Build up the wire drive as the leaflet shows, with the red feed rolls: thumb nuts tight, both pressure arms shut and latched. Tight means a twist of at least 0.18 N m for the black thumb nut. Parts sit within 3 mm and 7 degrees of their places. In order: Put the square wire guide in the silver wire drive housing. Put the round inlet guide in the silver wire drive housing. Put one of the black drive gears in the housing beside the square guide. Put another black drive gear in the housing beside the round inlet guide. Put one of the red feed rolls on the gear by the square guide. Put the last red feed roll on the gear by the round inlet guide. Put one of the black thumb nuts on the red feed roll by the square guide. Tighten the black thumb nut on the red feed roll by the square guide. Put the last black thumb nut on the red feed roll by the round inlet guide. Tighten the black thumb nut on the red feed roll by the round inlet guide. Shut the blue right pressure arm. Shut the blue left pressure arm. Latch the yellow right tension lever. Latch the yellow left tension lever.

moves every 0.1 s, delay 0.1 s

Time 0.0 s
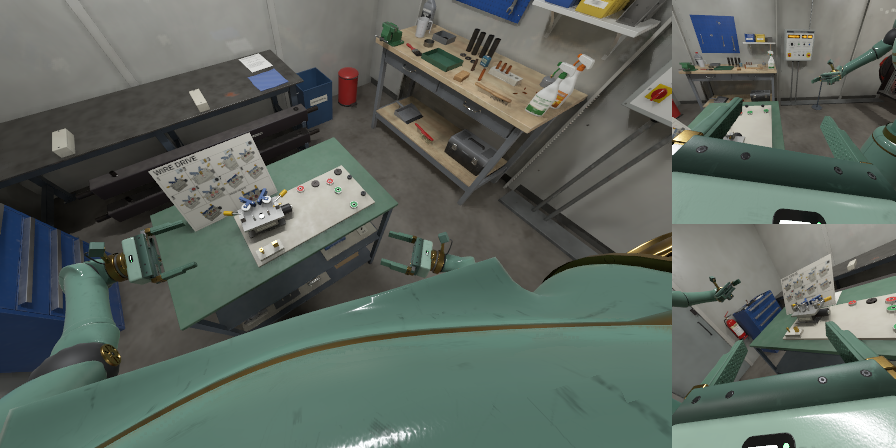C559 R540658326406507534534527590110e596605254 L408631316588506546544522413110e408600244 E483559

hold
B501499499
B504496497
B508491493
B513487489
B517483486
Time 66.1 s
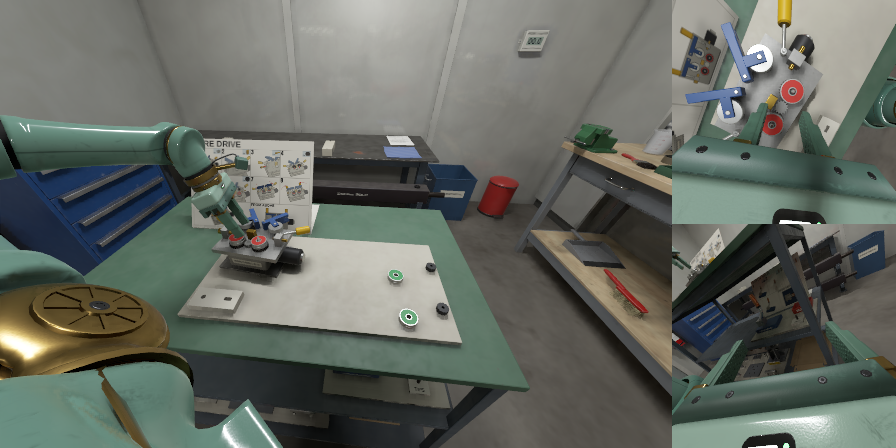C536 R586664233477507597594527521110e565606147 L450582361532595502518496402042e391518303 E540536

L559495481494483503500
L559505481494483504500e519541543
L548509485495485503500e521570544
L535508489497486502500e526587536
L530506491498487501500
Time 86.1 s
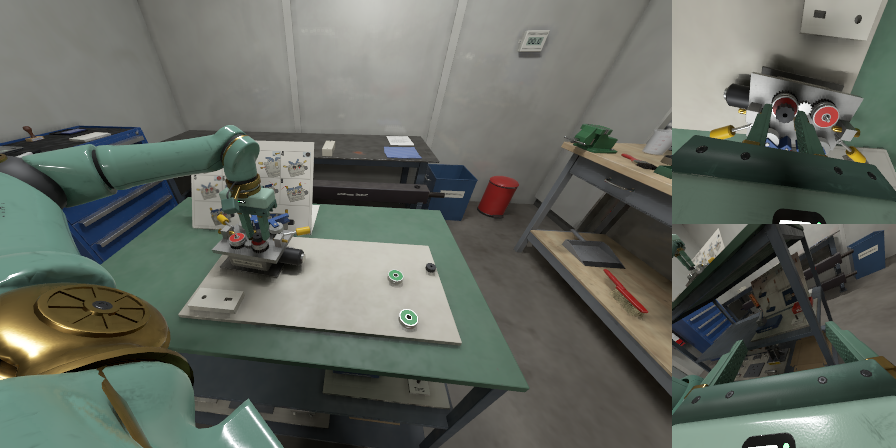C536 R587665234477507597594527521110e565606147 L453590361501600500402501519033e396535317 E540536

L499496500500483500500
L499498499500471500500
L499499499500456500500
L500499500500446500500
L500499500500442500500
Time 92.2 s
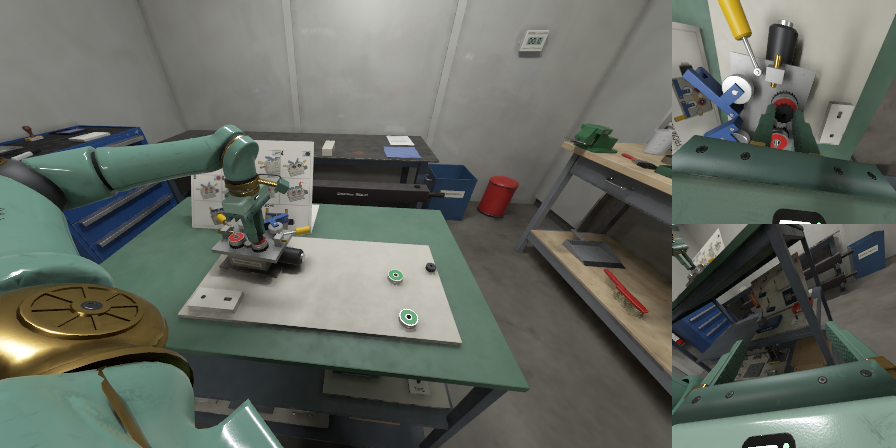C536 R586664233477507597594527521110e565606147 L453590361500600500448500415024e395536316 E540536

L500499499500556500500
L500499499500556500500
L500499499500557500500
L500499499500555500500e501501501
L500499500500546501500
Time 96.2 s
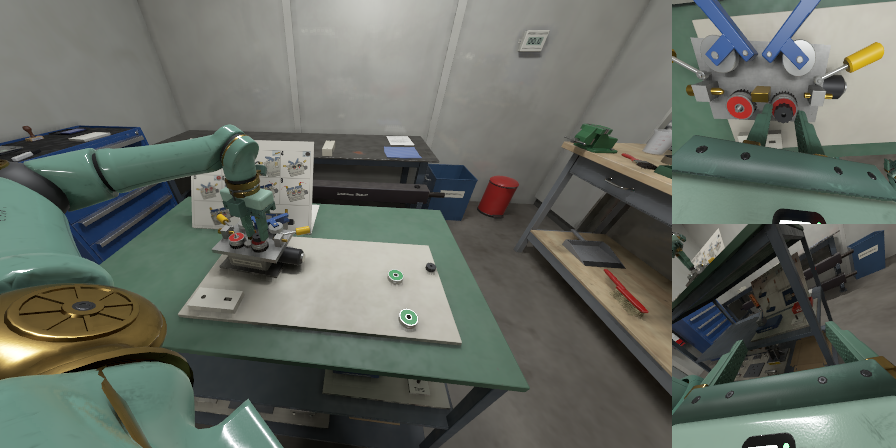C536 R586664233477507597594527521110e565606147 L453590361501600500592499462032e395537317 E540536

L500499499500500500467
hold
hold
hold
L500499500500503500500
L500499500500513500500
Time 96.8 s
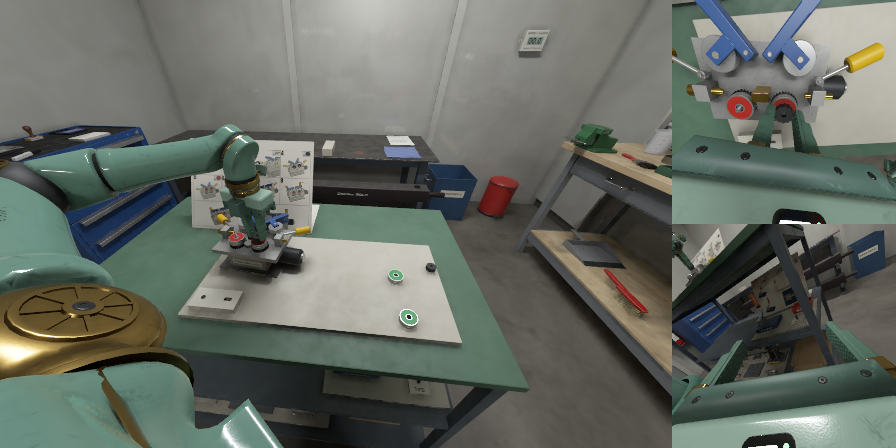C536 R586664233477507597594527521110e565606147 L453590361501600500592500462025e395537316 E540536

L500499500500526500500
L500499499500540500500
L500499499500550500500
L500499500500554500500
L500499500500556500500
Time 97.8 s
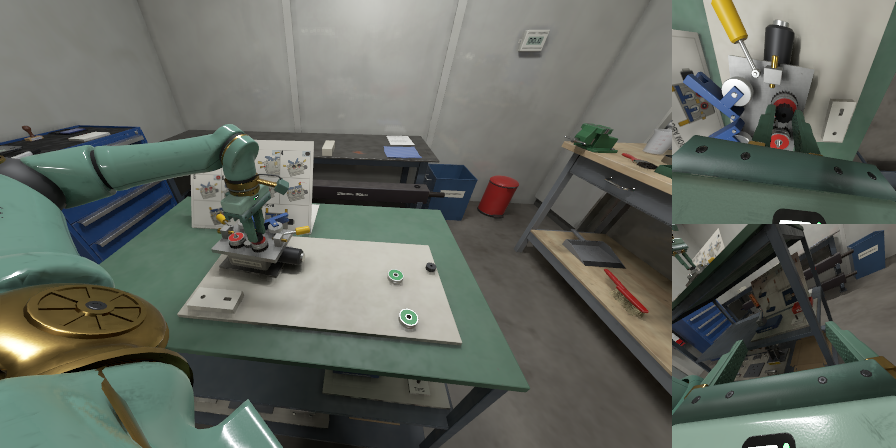C536 R586664233477507597594527521110e565606147 L453590361500600500453500412025e395535316 E540536

L500499500500536500500e499503500
L500499500500520500500
hold
hold
hold
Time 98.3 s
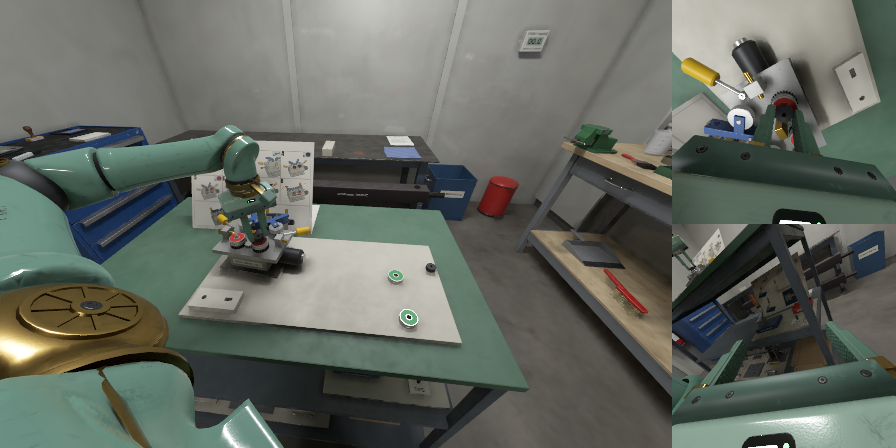C536 R587665234476507597594527521110e565606147 L453591361501600500421500439024e396536317 E540536

L500499500500508500500
L500499500500517500500
L500499500500525500500
L500499499501530500500
L500499499501528500500
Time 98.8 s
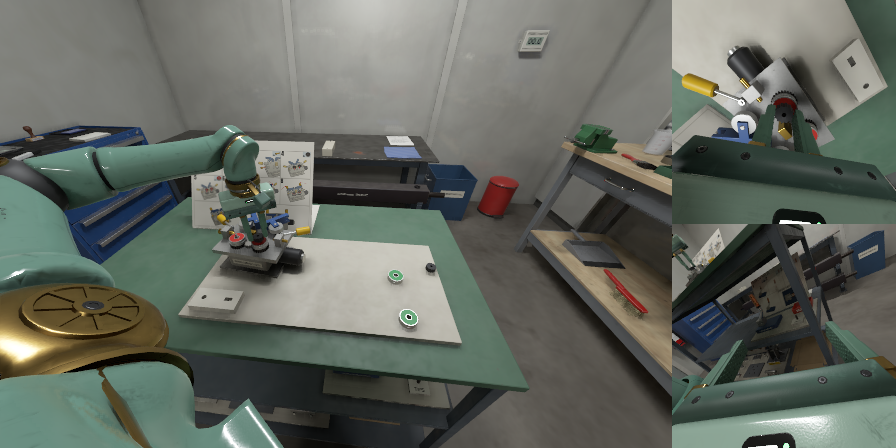C536 R587665234477507597594527521110e565606147 L453590361501600500405501467026e395535316 E540536

L500499499500521500500
L500499500499512500500
hold
hold
L500499500501500500500
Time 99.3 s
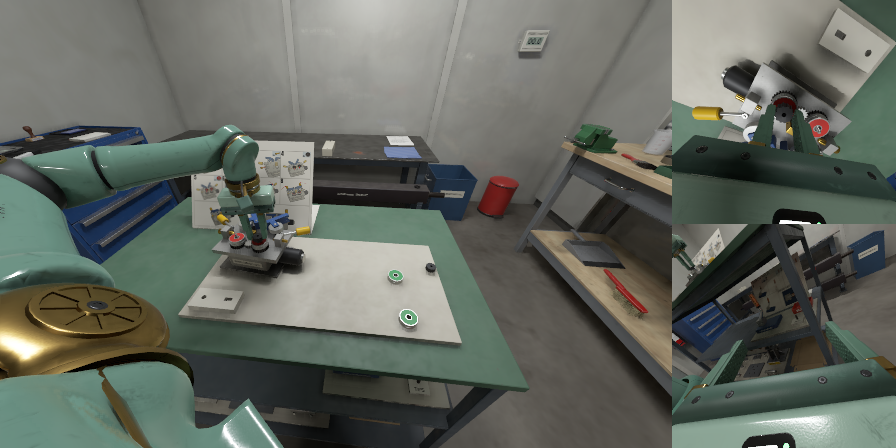C536 R587665234477507597594527521110e565606147 L453590361501600499401501487025e395535316 E540536

hold
hold
L500499500500500500510
L500499500500500500508
hold
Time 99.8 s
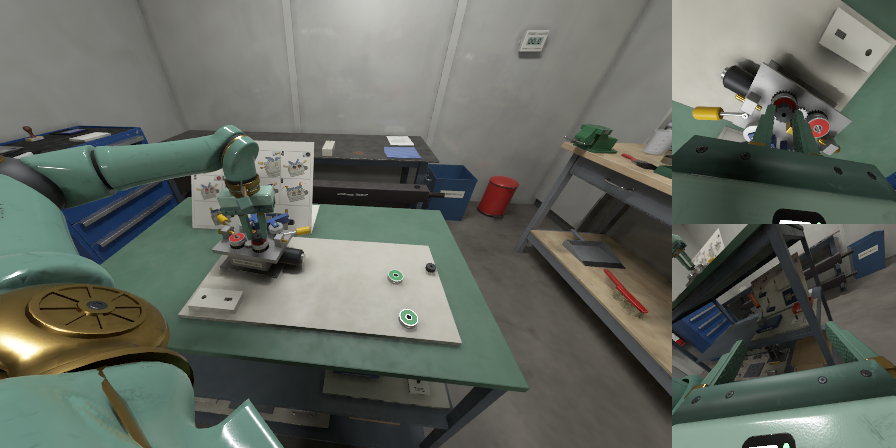C536 R587665234477507597594527521110e565606147 L453590361501600500401501487034e395535316 E540536

L500500499
L500499499
L501493500
L504487500500498500509
L517486499500490500500
L532488498500481500500
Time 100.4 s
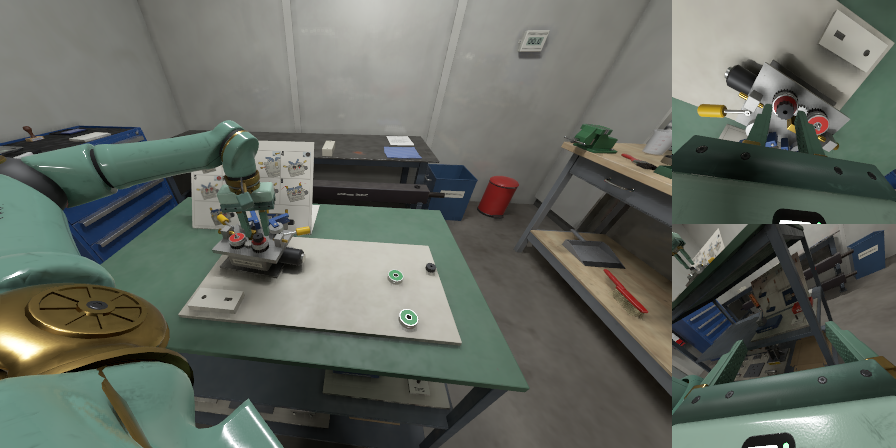C536 R587665234477507597594527521110e565606147 L454587361501600500401501485042e397538319 E540536

L547492498499470500500
L557494498499461500500e548543537
L560500497500456500500e551526533
L556505497501456500500e547511526
L553508497500456500500e544506521
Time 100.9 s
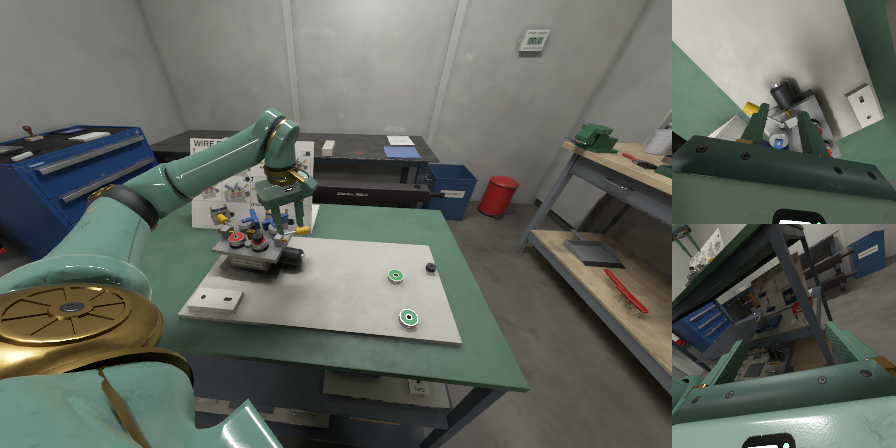C536 R586664233477507597594527521110e565606147 L481584360500600500430500429042e419554335 E540536

L550509498500456499500e541503517
L549510498501455499500e540501514
L548510498501455499500e539499511
L547509497500455499500e540497509
L547509497500456499500e540496507
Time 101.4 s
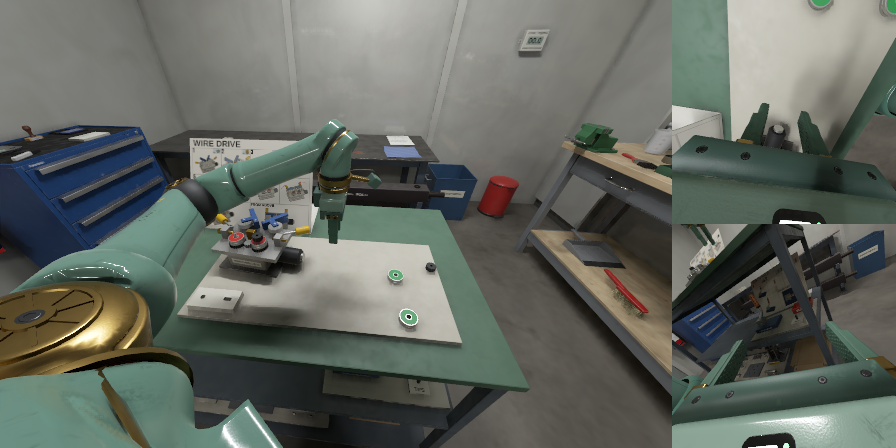C536 R586664233477507597594527521110e565606147 L509589359500600500512500401042e441553343 E540536

L546510498500456499500e540495505
L547510498501456499500e541494503
L547509498501456499500e543498500
L549509498501455499500e545501496
L550510498500456499500e548499493
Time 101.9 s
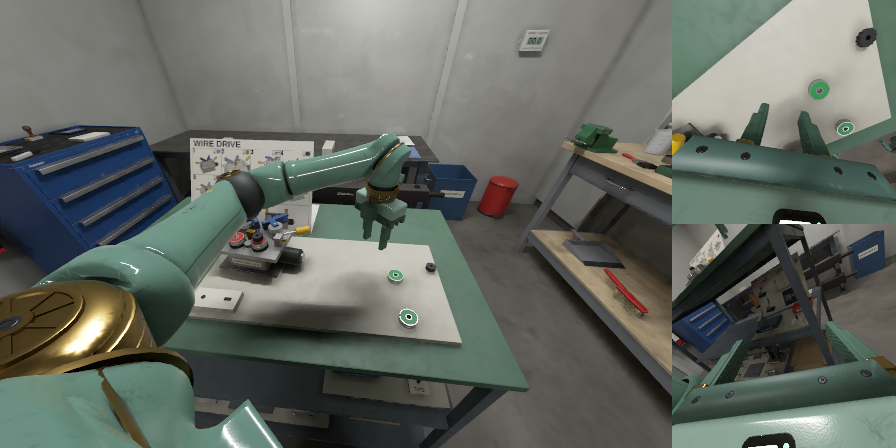C536 R586664233477507597594527521110e565606147 L532593358500600500575500434042e464551344 E540536

L552511497500456499500e551499489
L555512497501456499500e555499484
L555513498501458499500e557496479
L547513498501465499500
L535513499501473499500
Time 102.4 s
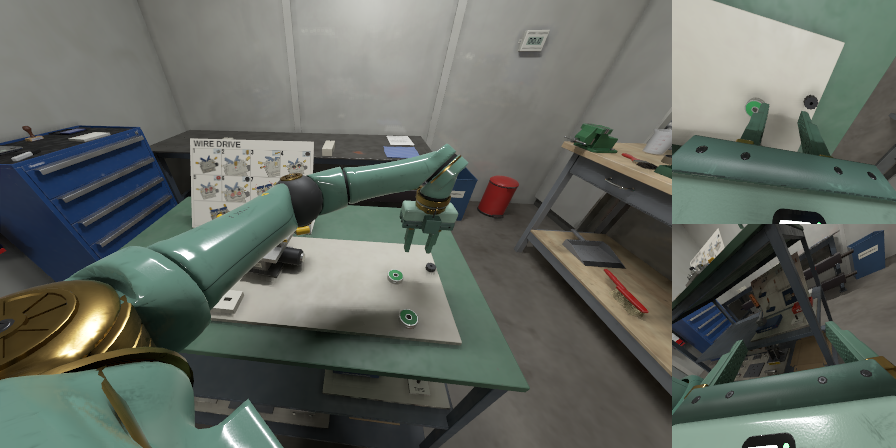C536 R586664233477507597594527521110e565606147 L561599357499600500599501512042e493549335 E540536

L519517499501482499500
L506518500500489499500
L500512501500494499500
hold
hold
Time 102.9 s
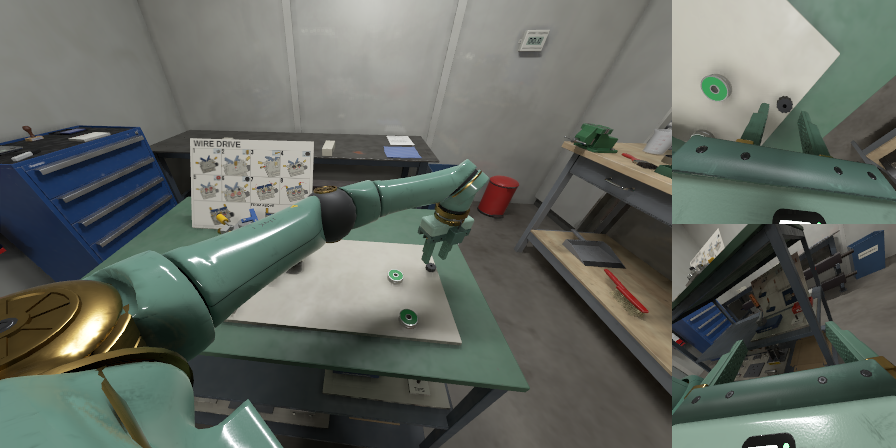C536 R586664233477507597594527521110e565606147 L567605357500600500595500532042e499553331 E540536

hold
hold
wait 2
L500508499
L500515499
L500517499
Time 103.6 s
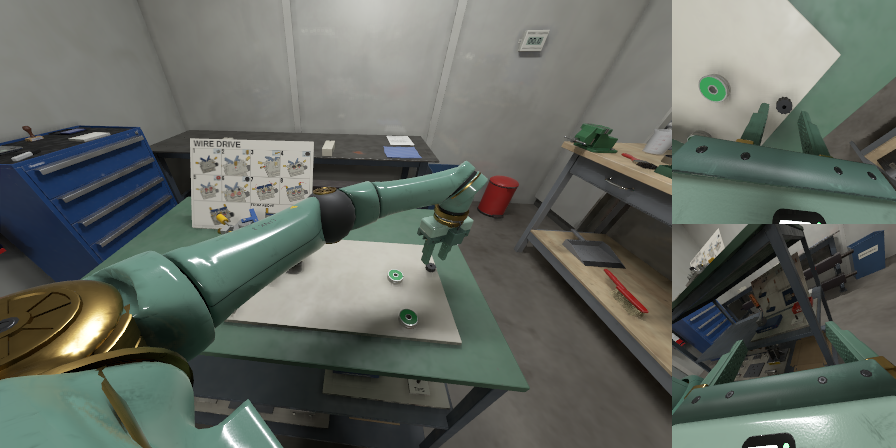C536 R586664233477507597594527521110e565606147 L567608357500600500595500531042e499554331 E540536

L500515500
L500509500
hold
hold
hold
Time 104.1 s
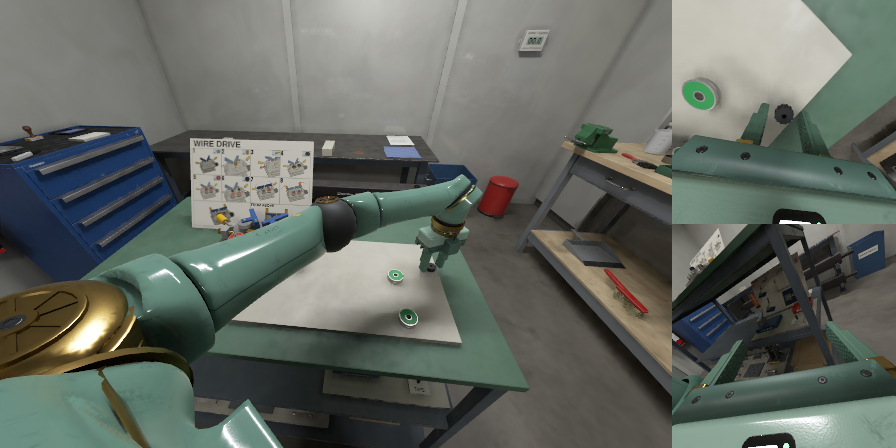C536 R586664233477507597594527521110e565606147 L567613357500600500595500531042e500557330 E540536

L500499499500500500460
L500499499500500500460
L500499500500500500475
L499500500
L497495500
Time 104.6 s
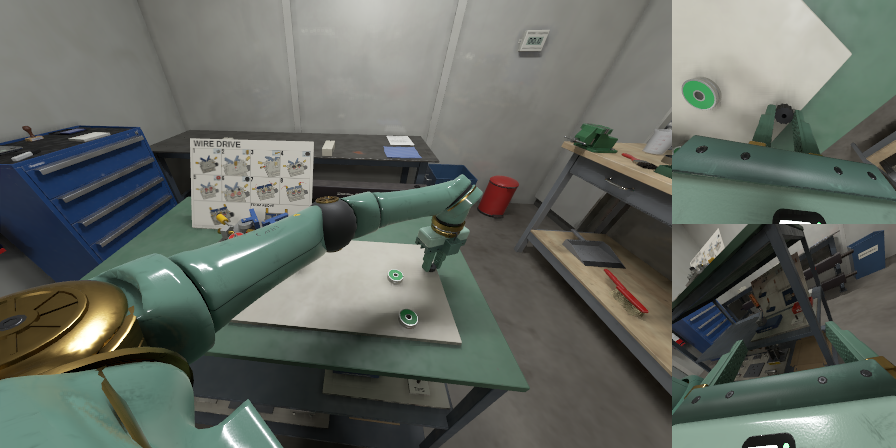C536 R586664233477507597594527521110e565606147 L567613357500600500595500531024e500557330 E540536

L493487500500498500500
L480482501500493500500
L462483502500487500500
L448484504499481500500
L441485504499477500500
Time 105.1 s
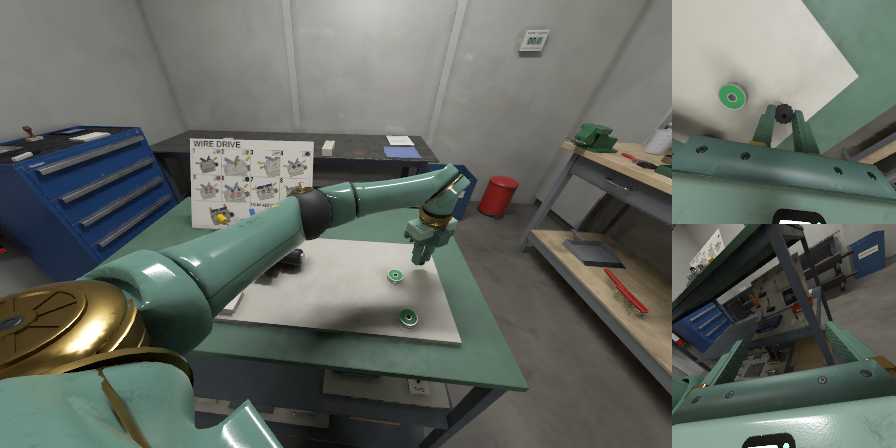C536 R586664233476507597594527521110e565606147 L553605358501600501588499547024e482556339 E540536

L438485503499474500500
L437485503499471501500
L438484504499469501500
L438485504499468501500
L438485503499467500500
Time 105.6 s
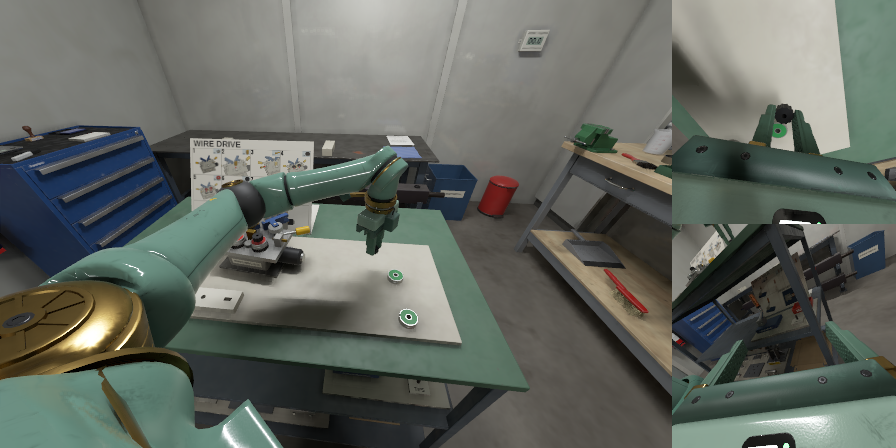C536 R586664233476507597594527521110e565606147 L521597360501600501553499585024e451556344 E540536

L437485503499465500500
L438484504499465501500
L438484504499465501500
L438485504499465500500
L438484504499466500500
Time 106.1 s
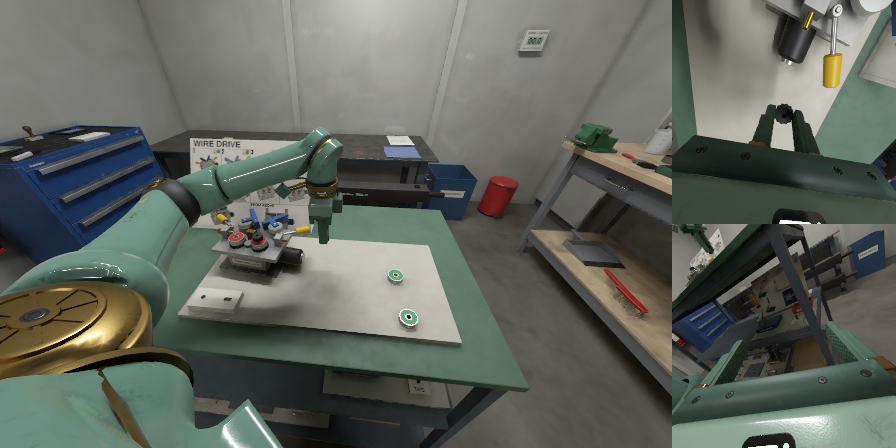C536 R586664233476507597594527521110e565606147 L485589362501600501486500599024e422552337 E540536

L437484504499467501500
L438485504500468501500
L437486504500469500500
L437489503500472500500
L440492503500475500500
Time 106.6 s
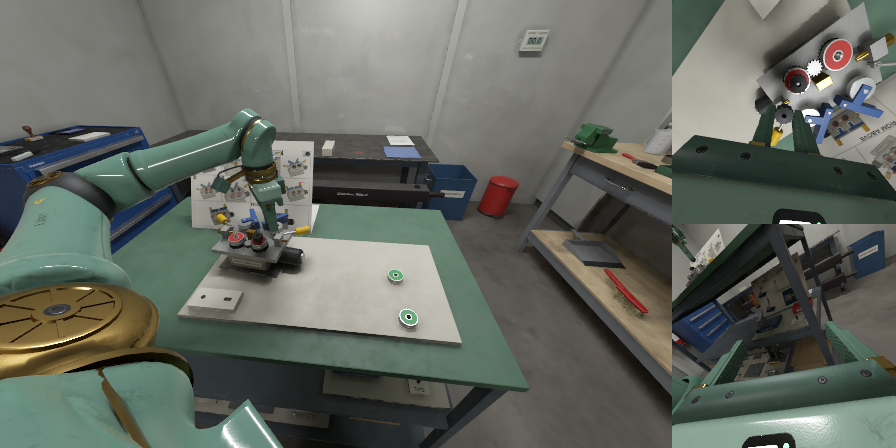C536 R586664233477507597594527521110e565606147 L453582364500600500436500577024e399541320 E540536

L445496503500479500500
L458502503500484501500
L475508502500489501500
L489509501500493501500
L496505500500497500500
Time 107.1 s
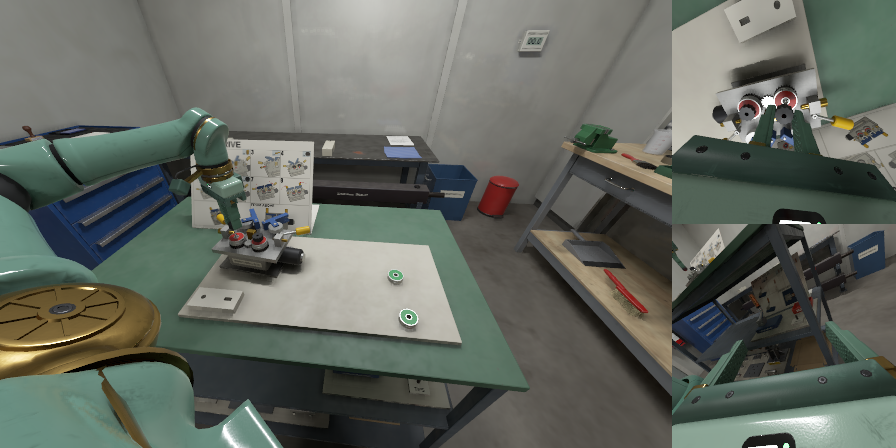C536 R586664233477507597594527521110e565606147 L437585364500600500421500561024e391533309 E540536

hold
hold
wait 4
L500502498
L500505497
L500506498
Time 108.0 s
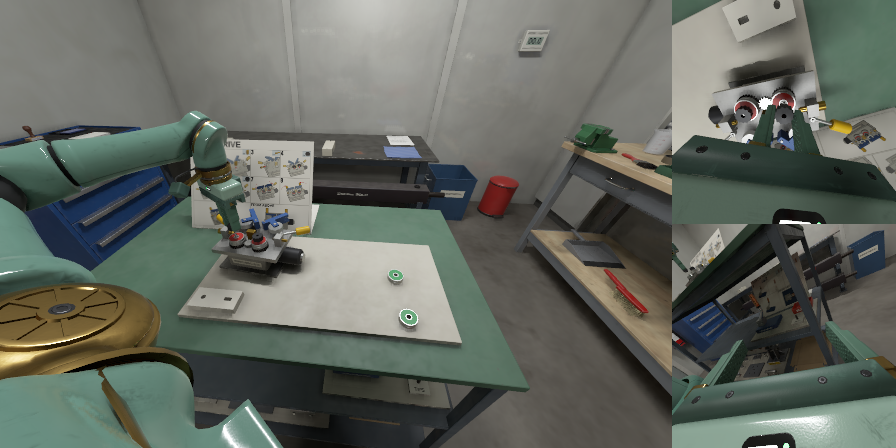C536 R586664233477507597594527521110e565606147 L437586364500600500421500561024e390533309 E540536

L500505500
L501504501
L501504501
L500504500
L500504500
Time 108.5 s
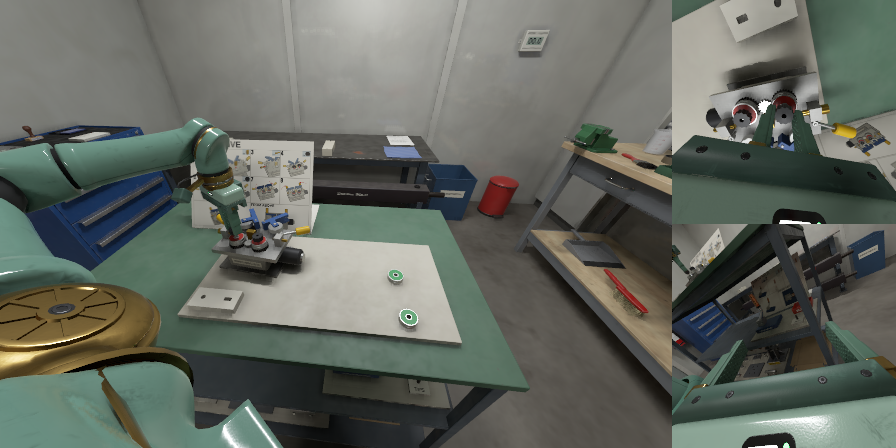C536 R586664233477507597594527521110e565606147 L438588364500600500420500561024e390533309 E540536

L500504499
L500504500
hold
hold
hold
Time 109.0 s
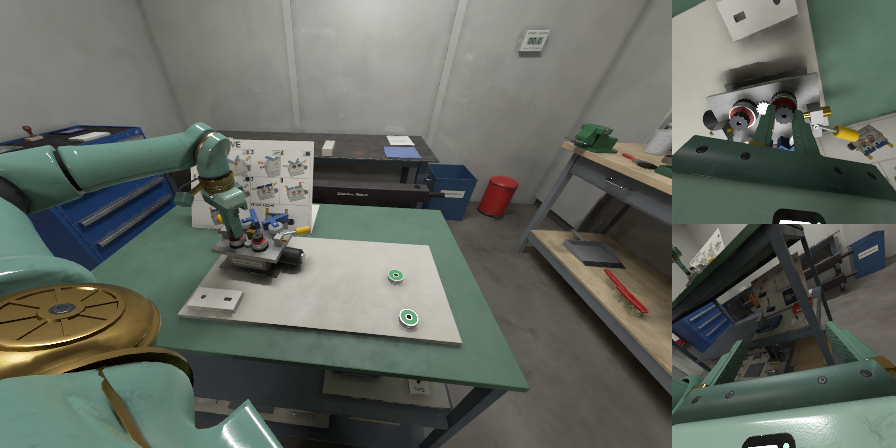C536 R586664233477507597594527521110e565606147 L437590364500600500420500561024e390533309 E540536

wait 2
L500500499500513500500
L500500499500528500500e499502499
L500500499500543500500
L500500500500553500500
L500500500500558500500
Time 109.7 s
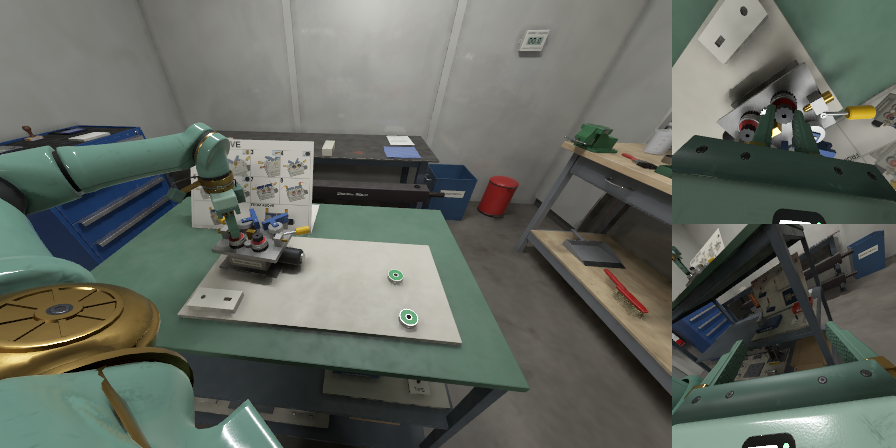C536 R586664233477507597594527521110e565606147 L437590364500600500476500597024e390533309 E540536

L500500500500559500500
L500500500500559501500
L500500500500559501500e501499501
L500500500500559501500
L501500500500559500500
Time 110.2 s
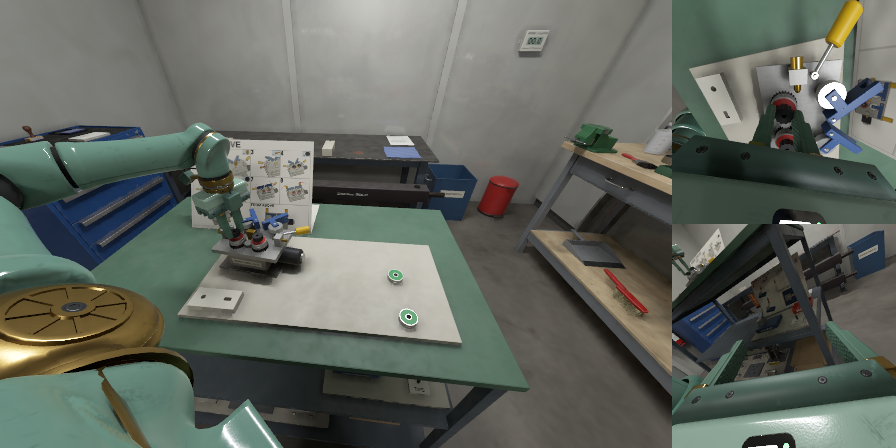C536 R586664233477507597594527521110e565606147 L437590364500600500567500575024e390531309 E540536

L501499500500559500500
L501499500500560501500
L501499500500559501500e501498501
L501499500500558501500
L501499501500559500500
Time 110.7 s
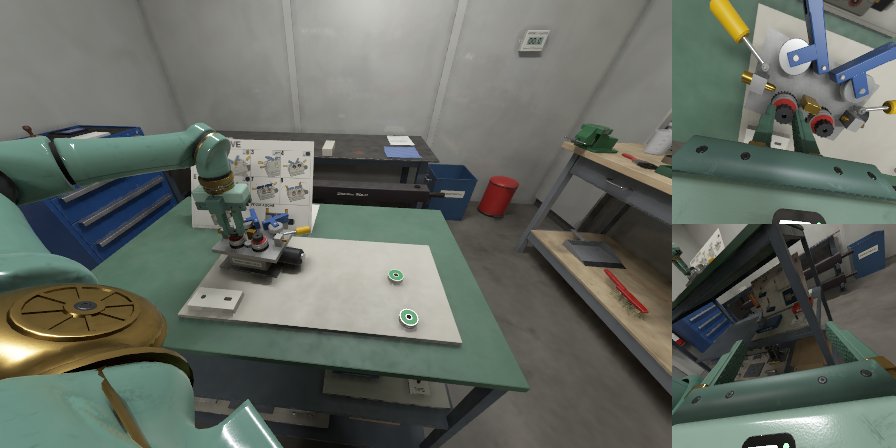C536 R587664233477507597594527521110e565606147 L438590364500600500597500477024e391529309 E540536

L501499501500560500500e501498501
L501499500500559500500
L501499500500559500500
L501499500500559500500
L501499500500560500500e501497500
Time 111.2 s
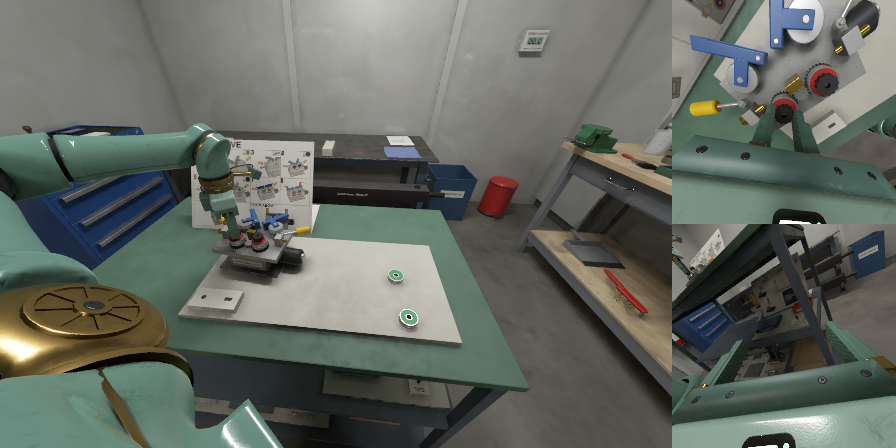C536 R587664233477507597594527521110e565606147 L437591364500600500515500401024e392527309 E540536

L501499500500559501500
L501499500500559501500
L501499500500559500500e501496500
L501499500500559500500
L501499500500559500500
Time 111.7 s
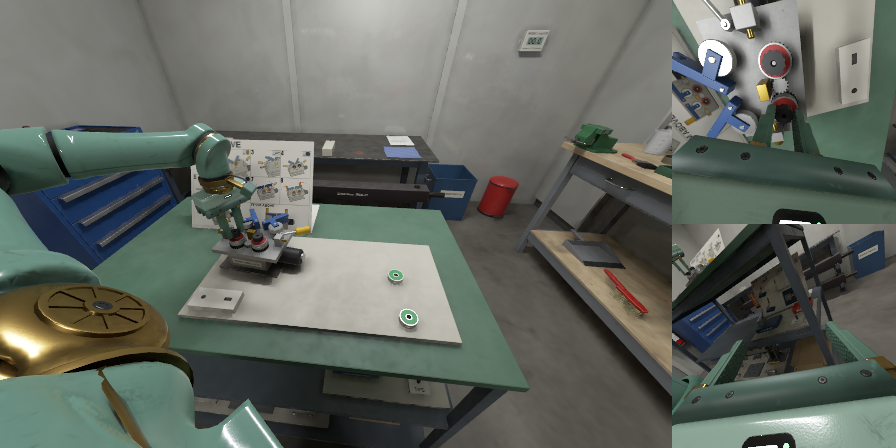C536 R587664233477507597594527521110e565606147 L437590364500600500420500440024e392525309 E540536

L501499500499557500500e501498501
L501499500500549501500
L501499500500536501500
L501499500500520500500
L501499500500507500500
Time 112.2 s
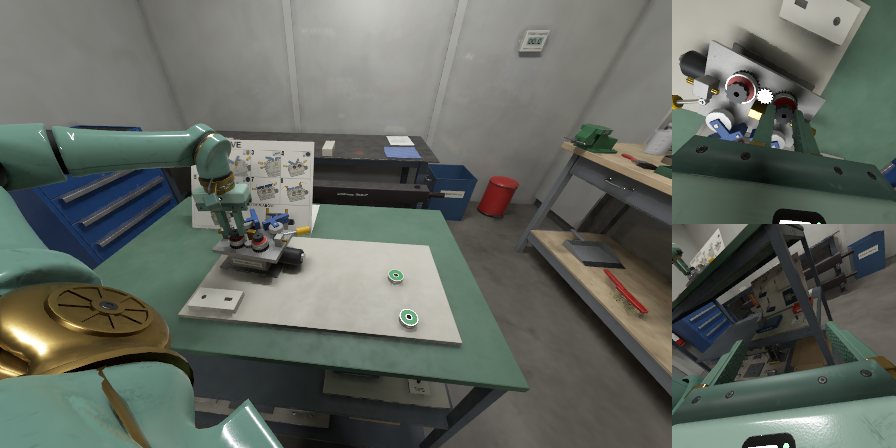C536 R587664233477507597594527521110e565606147 L438591364500600500400500501024e393523309 E540536

hold
hold
L501499500500500500510
L501499500500500500509
hold
hold
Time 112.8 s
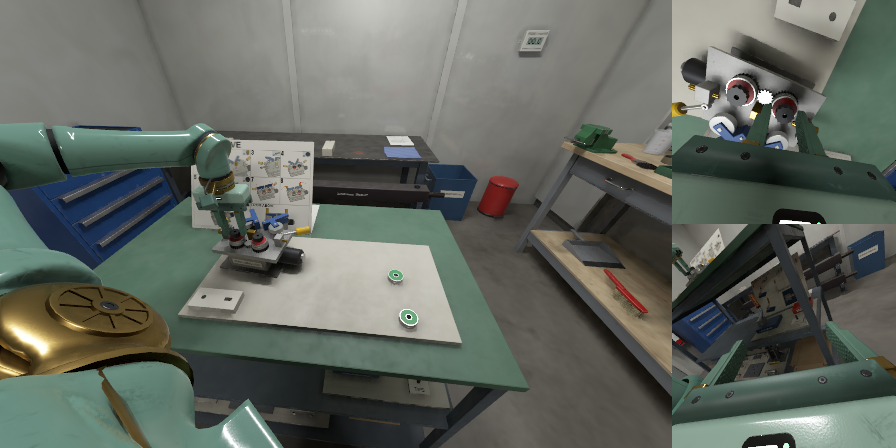C536 R586665233477507597594527521110e565606147 L438591364500600500400500503033e392523309 E540536

L499498500500498500500
L500496500500495500500
L500495500500487500500
L500496499500477500500
L500497500500464500500
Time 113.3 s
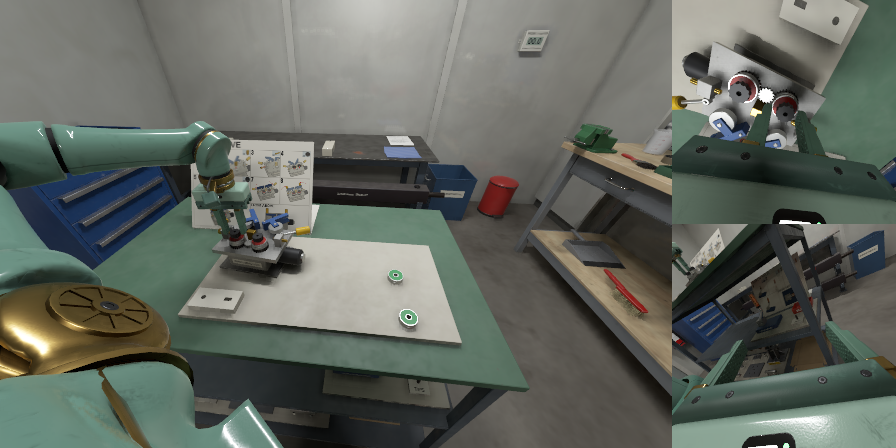C536 R586665233477507597594527521110e565606147 L438589364500600500401500484033e392523309 E540536

L500499500500451500500e498507500
L500500500500443500500
L500500500501440499500
L499500500501440500500
L500499499500440500500e498506500
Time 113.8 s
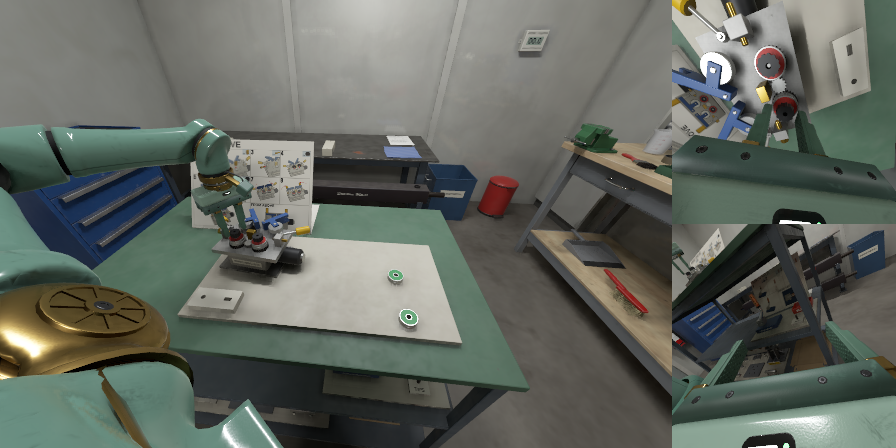C536 R586664233477507597594527521110e565606147 L438589365500600500460500408033e392525309 E540536

L500500499500440499500
L500500500501439499500
L500500500500440500500
L500499500500440500500e499507501
L500499500500439500500
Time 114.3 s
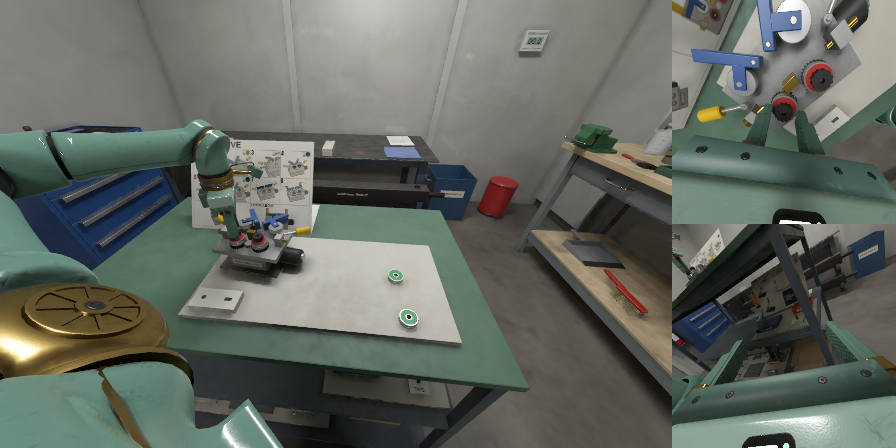C536 R586665233477507597594527521110e565606147 L438589365500600500564500423033e391528309 E540536

L500500500501439500500
L500500499500440500500
L500499499500440500500
L500500500500440500500
L500500500501439500500e499506500
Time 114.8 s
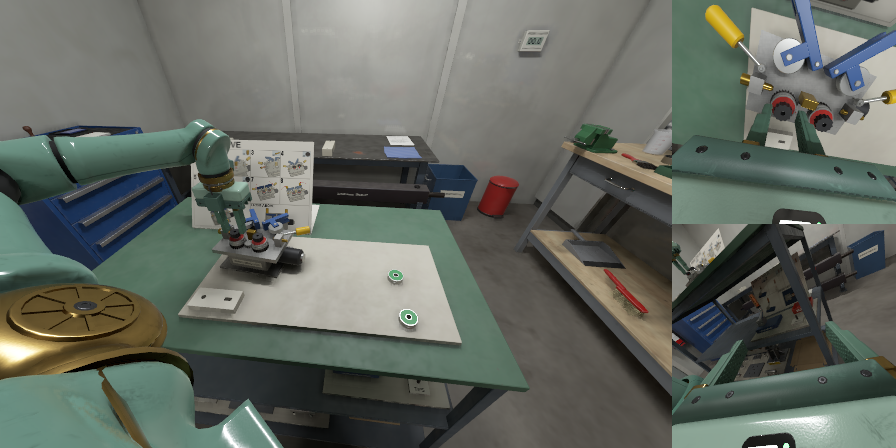C536 R586665233477507597594527521110e565606147 L438589364500600499597500523033e391530309 E540536

L500500500501440500500
L500500499500441499500
L500500499500440499500
L499499500500439500500
L500500500500440500500e499506500
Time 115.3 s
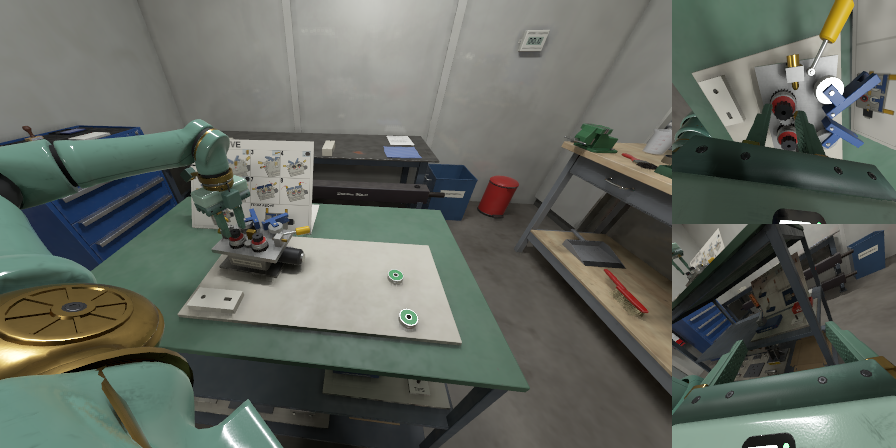C536 R586664233477507597594527521110e565606147 L438589364501600500534500594033e391532309 E540536

L500500500500440500500
L500499500500440500500
L500499499500439500500
L500501499500446500500
L500504500500457500500
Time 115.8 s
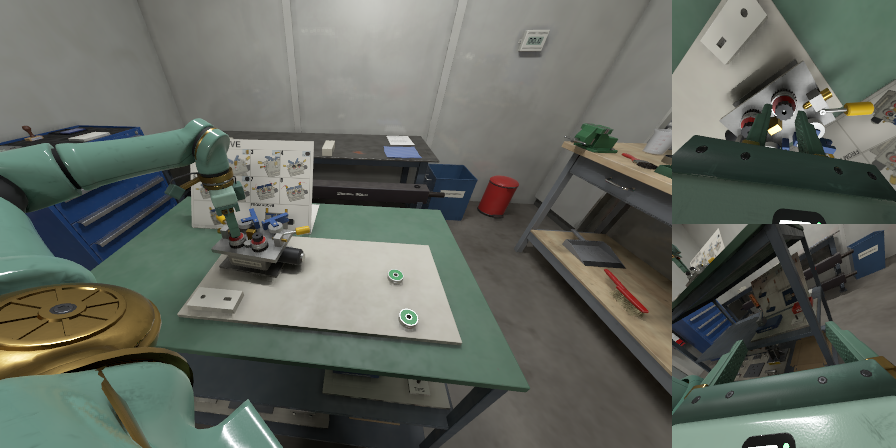C536 R586664233477507597594527521110e565606147 L438588364500600500426500567033e390533309 E540536

L500504500500471500500
L500502500
L500500499500497499500
hold
hold
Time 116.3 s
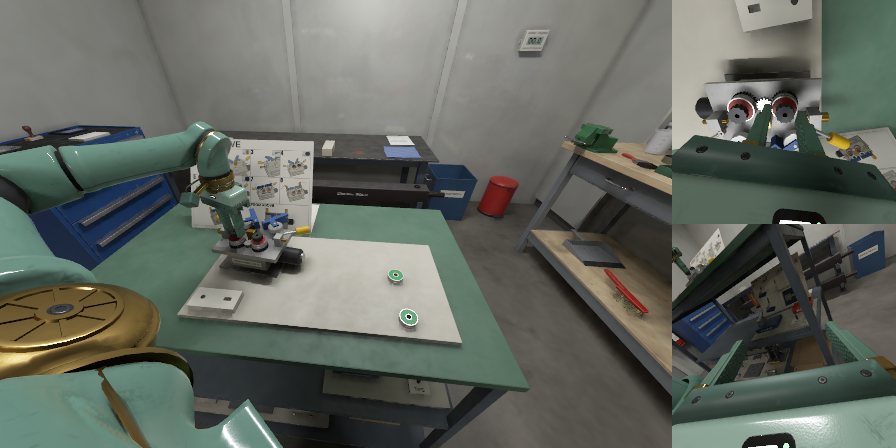C536 R586664233477507597594527521110e565606147 L438590364501600500411501546033e390534309 E540536

L499500500500501500467
hold
L500499500
hold
L501499500500506500500
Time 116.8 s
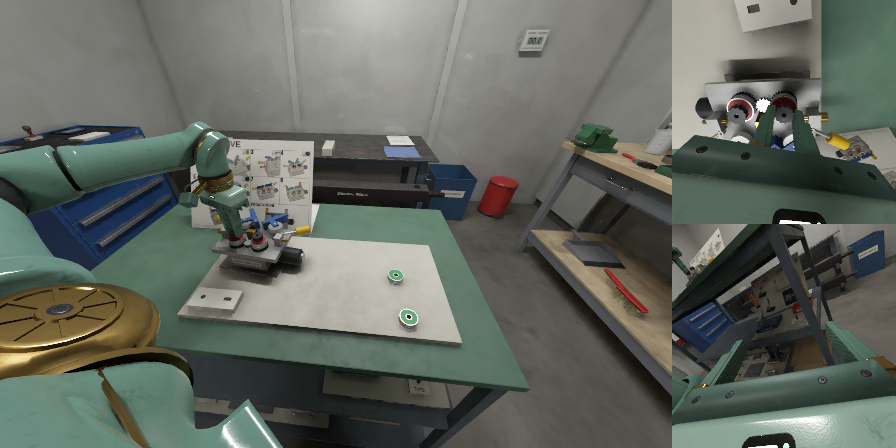C536 R586664233477507597594527521110e565606146 L438590364500600500411501546025e390534309 E540536

L501499499500518500500
L501499499500534500500e499501499
L500500500500547500500
L500500500500555500500
L500500500500556500500
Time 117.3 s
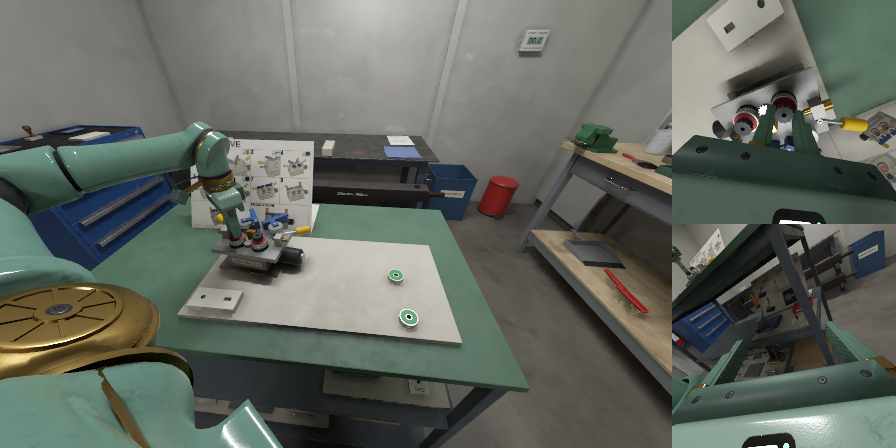C536 R586664233477507597594527521110e565606147 L437590364500600500458501591025e390533309 E540536

L500500500500556500500
L500500500500556500500e500499500
L500500500500557501500
L500500500500557500500
L500500500500556500500
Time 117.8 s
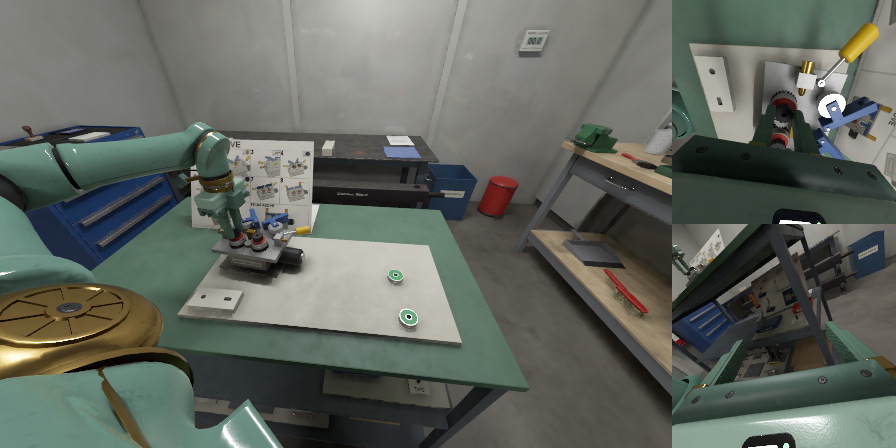C536 R586664233477507597594527521110e565606147 L438590364500600500547500588024e391532309 E540536

L500500500500556500500
L500500500500556500500e500499500
L500500500500557500500
L500500500500557500500
L501500500500556500500
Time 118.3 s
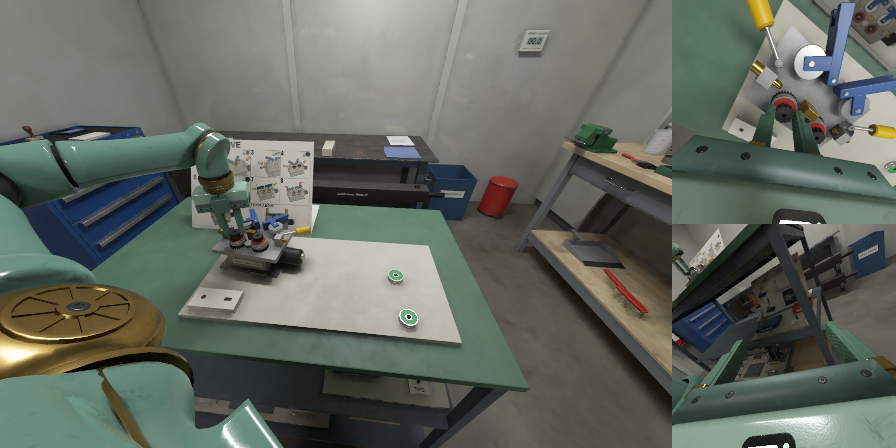C536 R587664234477507597594527521110e565606147 L438590364500600500600500505024e391530309 E540536

L501500501500557501500
L501499500500556500500e501500501
L501499500500557500500
L501499500500557500500
L501499500500557500500
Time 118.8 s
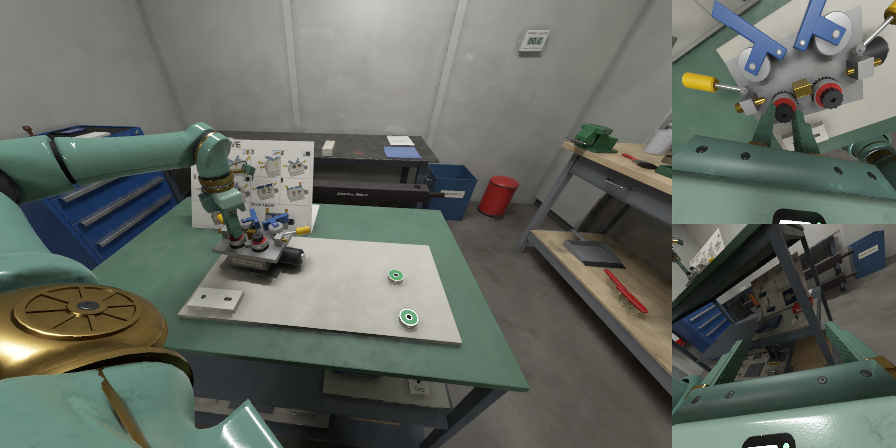C536 R586664233477507597594527521110e565606147 L437590364500600500556500417024e391528309 E540536

L501499500500557500500
L501499500500557500500
L501499500500556500500e500497499
L501499500500556500500
L501499500500556500500
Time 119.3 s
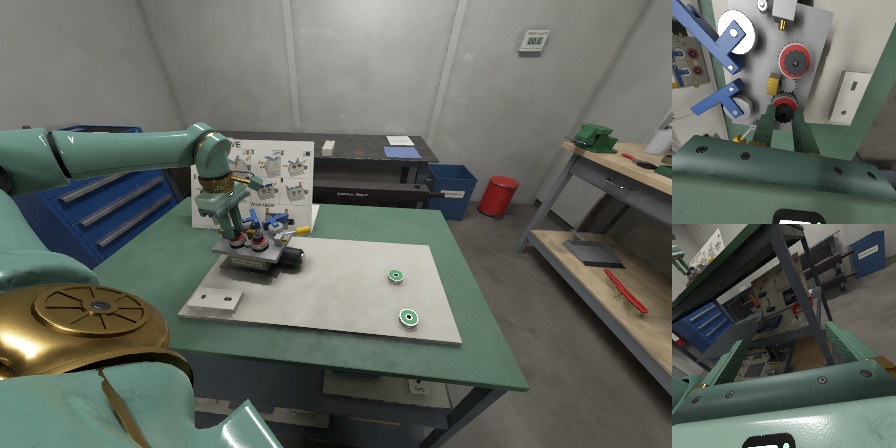C536 R586664233477507597594527521110e565606147 L437590364500600500448500414024e392525309 E540536

L501499500499557500500e501498501
L501499500499557501500
L501499500500551500500
L501499500500541500500
L501499500500527500500
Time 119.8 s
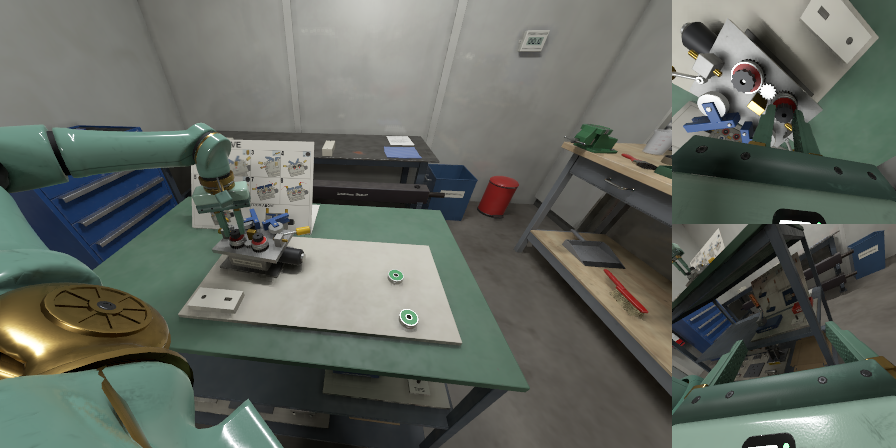C536 R587664233477507597594527521110e565606147 L437590364500600500400500491024e392523309 E540536

L501499500500512500500
L501499500500503500500
hold
hold
L501499500500500500510
